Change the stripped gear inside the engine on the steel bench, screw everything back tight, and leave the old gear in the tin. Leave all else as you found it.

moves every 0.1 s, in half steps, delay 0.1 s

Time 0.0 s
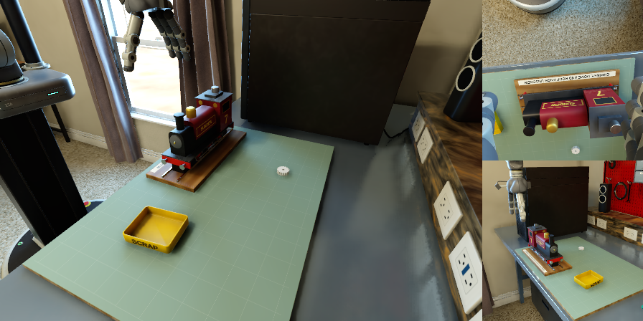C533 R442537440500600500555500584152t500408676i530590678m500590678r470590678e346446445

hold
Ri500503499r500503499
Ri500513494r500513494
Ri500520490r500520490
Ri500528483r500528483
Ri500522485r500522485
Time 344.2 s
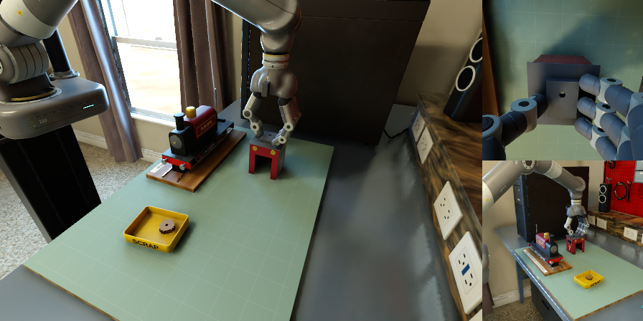C533 R522577407501600500591499458035t500470676i530528678m500529679r470528678e428476414

Rt500467499i500526499m500531498r500524500
Rt500458497i500527500m500533498r500527500
R500502500t500470497i500520500m500521499r500526499
Rt500489499i500511500m500508500r500524498
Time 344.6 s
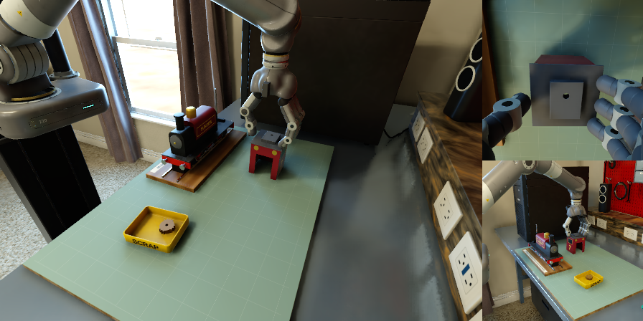C533 R522578407501600500591499458090t500442676i530553678m500556678r470549678e428476414

Rt500502501r500510499
Rm500499501r500499500
R498498500t500504501
R500498500
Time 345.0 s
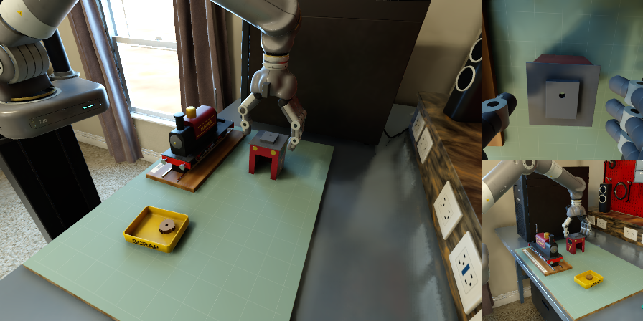C533 R522578407501600500591499458109t500432675i530563678m500564678r470568677e428476414

R500496500
R500494500
R500492500
R500492500
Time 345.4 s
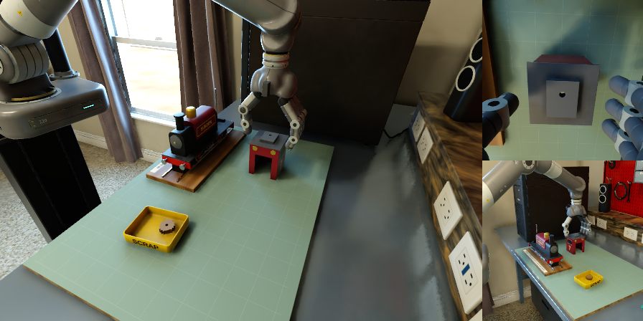C533 R522577407501600501591499458107t500434676i530563678m500564678r470564678e428475414

hold
R498498500
hold
hold
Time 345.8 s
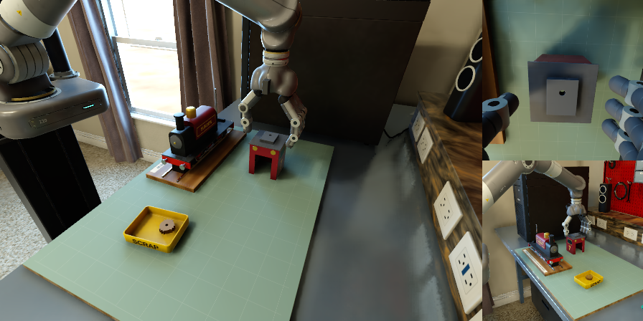C533 R522576407501600500591499458107t500434676i530563678m500564678r470564678e428475414

hold
R504520502
R508540502498500502500
R506546502
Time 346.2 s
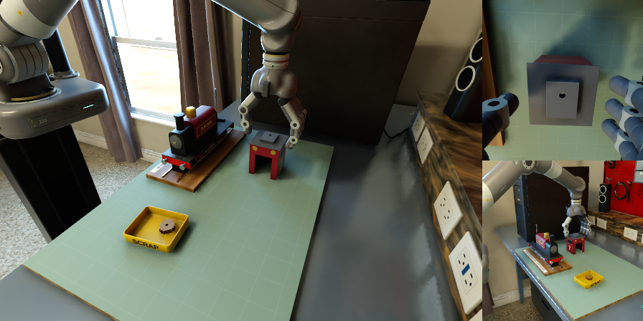C533 R522579407500600500591500458107t500434676i530563678m500564678r470564678e428476414

R502540502
R498528500
R500522498
R500514498
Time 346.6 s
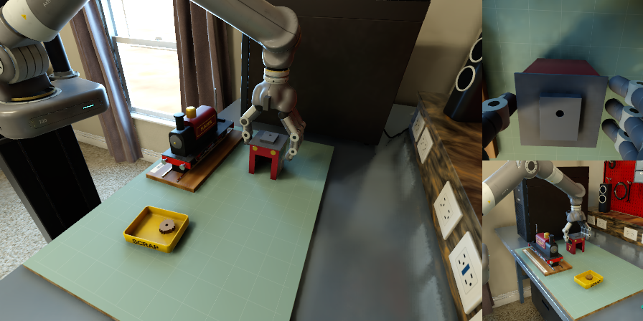C533 R523587407500600500591500458107t500434676i530563678m500564678r470564678e431480414

hold
hold
hold
Rt500503500i500496500m500496500r500495500
Rt500510500i500488500m500488500r500487500
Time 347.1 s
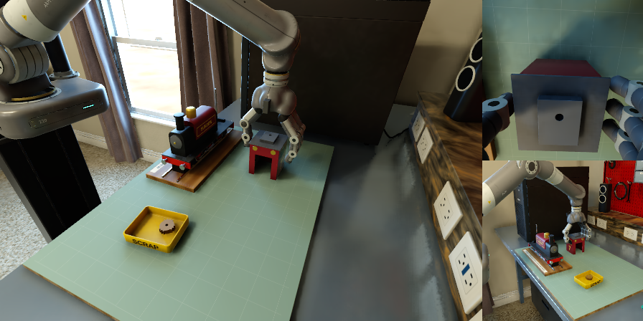C533 R523588407500600500591500458106t500434676i530563678m500564678r470564678e432481414

Rt500510500i500488500r500487500
Rt500509500i500489500m500488500r500489500
Rt500507500i500495500m500495500
Rt500494500i500499500m500501500r500500501
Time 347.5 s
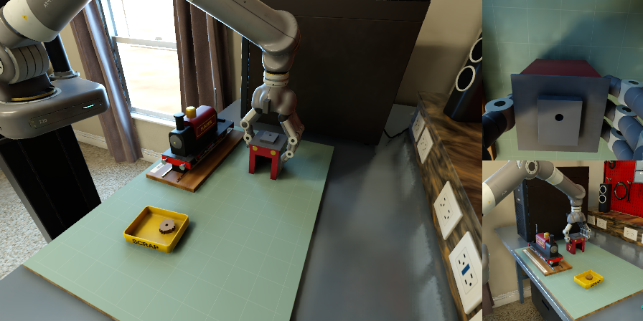C533 R522588407500600500591500458085t500443676i530551678m500551678r470550678e432480414

Rt500500501i500498500m500499500r500498500
Rt500511500i500493500m500493500r500492500
Rt500528497i500484498m500483498r500483498
Rt500527496i500484498m500484498r500483498
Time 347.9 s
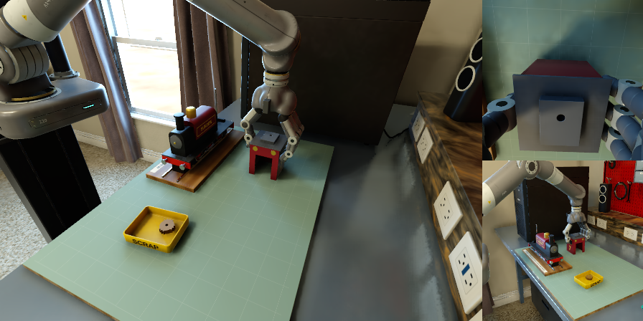C533 R523588407500600500591500458083t500443676i530549678m500549678r470549678e432480414

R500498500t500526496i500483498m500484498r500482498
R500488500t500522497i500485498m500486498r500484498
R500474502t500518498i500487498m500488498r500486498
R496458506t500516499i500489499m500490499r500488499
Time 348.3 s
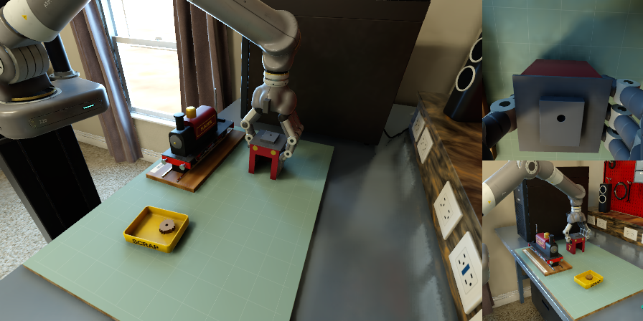C533 R523587407500600500591500458078t500446676i530547678m500547678r470547678e431480414

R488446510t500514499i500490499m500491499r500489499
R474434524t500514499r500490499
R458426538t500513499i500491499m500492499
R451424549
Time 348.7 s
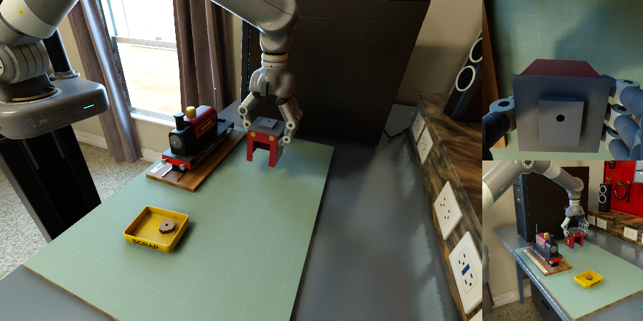C533 R520576410500600500591500458079t500445676i530547678m500547678r470547678e427473416

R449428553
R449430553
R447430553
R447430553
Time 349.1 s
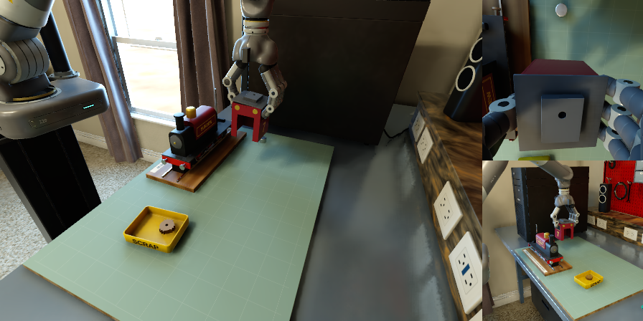C533 R509560421501600499591499458079t500444676i530547678m500547678r470547678e414460421

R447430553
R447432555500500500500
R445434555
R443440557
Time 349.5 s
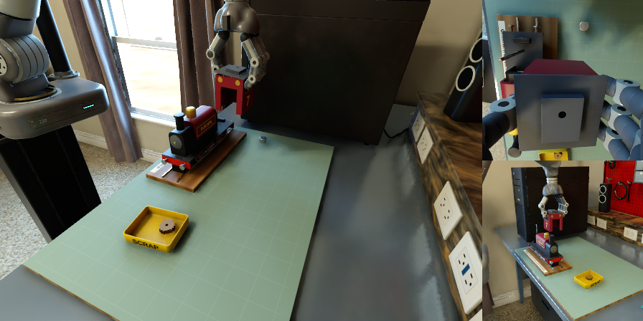C533 R496543435502600499591498458079t500444676i530547678m500547678r470547678e397449427

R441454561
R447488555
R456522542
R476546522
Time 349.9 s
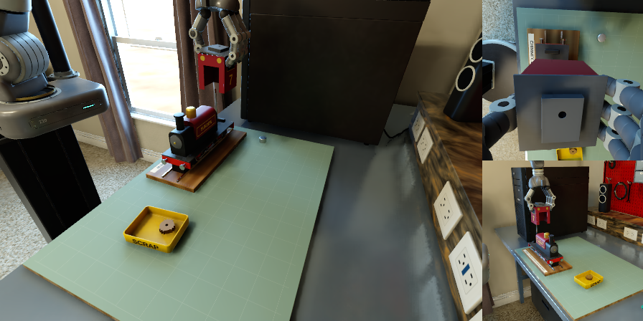C533 R484536446502600499591498458079t500444676i530547678m500547678r470546678e389445430

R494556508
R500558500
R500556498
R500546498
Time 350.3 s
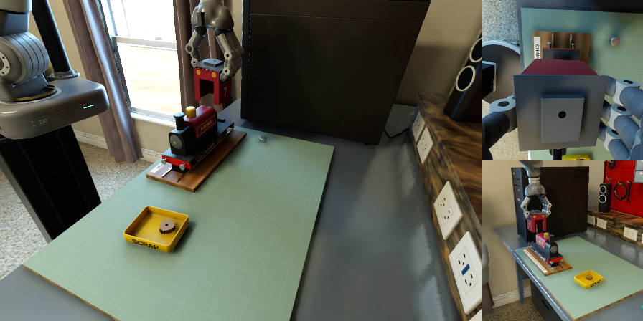C533 R482550449501600499591499458079t500444676i530547678m500547678r470546678e391446430

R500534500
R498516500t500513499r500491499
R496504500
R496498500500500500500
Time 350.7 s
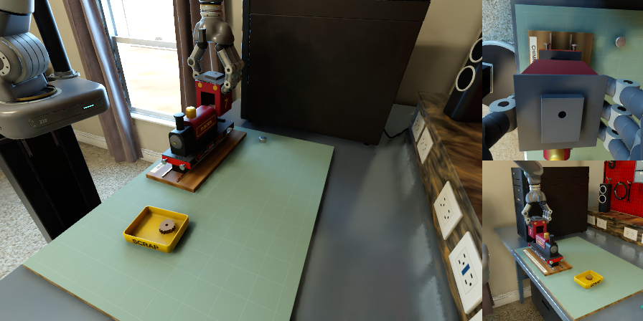C533 R482556449501600499591498458079t500444676i530547678m500547678r470547678e393446431

hold
hold
R498498502500500500500
R496498502500500498500
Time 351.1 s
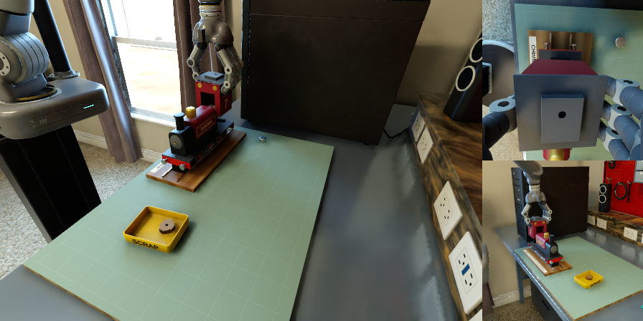C533 R482556449502600499591498459079t500444676i530547678m500547678r470547678e392446431

hold
R498500500
hold
R500500502
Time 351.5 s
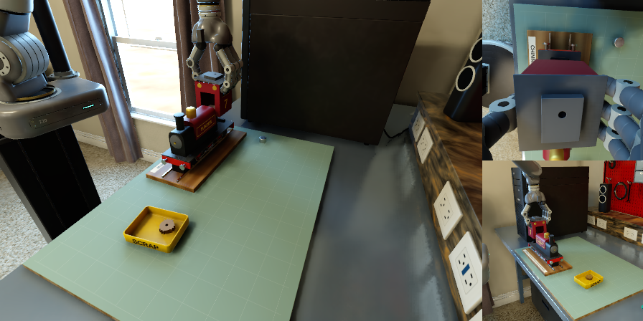C533 R482556449503600498591496459079t500444676i530547678m500547678r470546678e392446431

R498498502
R498500500
R498500500
hold
R498500500
hold
R500500500
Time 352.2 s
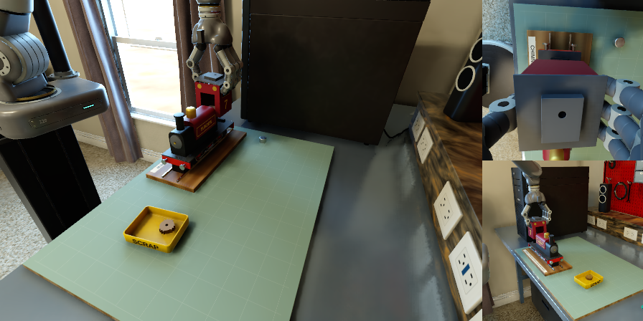C533 R482557449503600498591496459079t500444676i530547678m500547678r470546678e392446431

hold
R498500500
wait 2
R498506500
R498514500
